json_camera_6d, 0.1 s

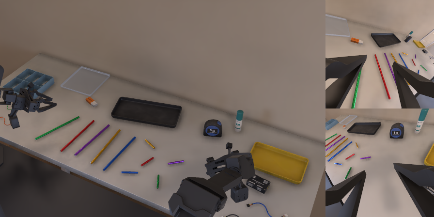R 178 172 1362, -29 3 96, 93 -21 29, 55. L -422 -22 1570, 81 11 58, 50 38 -78, 51. Camera 1144, -1 -76 -65
{"right": {"position": [0.178, 0.172, 1.362], "rotation": [-0.208, -0.978, -0.030, 0.934, -0.208, 0.289], "gripper": 0.055}, "left": {"position": [-0.422, -0.022, 1.570], "rotation": [0.306, -0.919, -0.247, 0.504, 0.377, -0.777], "gripper": 0.051}}

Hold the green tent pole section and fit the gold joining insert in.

{"right": {"position": [0.161, 0.166, 1.382], "rotation": [-0.256, -0.967, 0.009, 0.909, -0.238, 0.342], "gripper": 0.055}, "left": {"position": [-0.420, -0.013, 1.578], "rotation": [0.337, -0.915, -0.221, 0.526, 0.378, -0.762], "gripper": 0.051}}
